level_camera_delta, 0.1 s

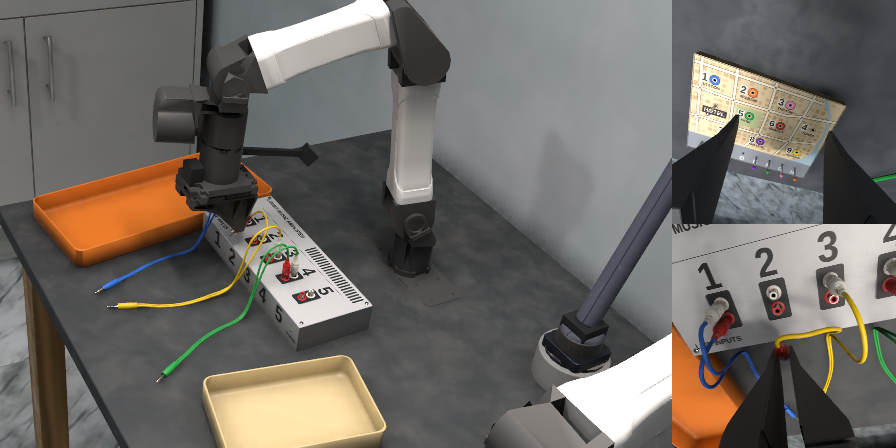R -43 794 1147, -5 100 -2, 52 1 -86, 10. L 251 769 521, -3 100 3, 59 4 -81, 75. Camera 1680, 7 56 83, 99 -13 0

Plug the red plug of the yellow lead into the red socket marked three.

R499501499500500500497 L500500500
